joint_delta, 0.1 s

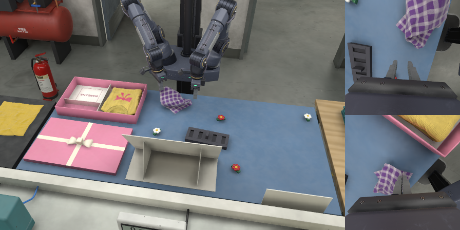R joints -8 29 12 112 -25 46 -90, 404 -90 102, -1 13 -99, -80 -59 -8, 2. L joints -25 34 -12 97 -16 56 -65, 468 116 133, 0 0 -100, -100 0 0, 28. Torso joints 487. Base. Camera 1776 214 1213, -72 -12 -69, -17 98 0

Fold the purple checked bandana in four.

R521470524496498539418498 B500500500
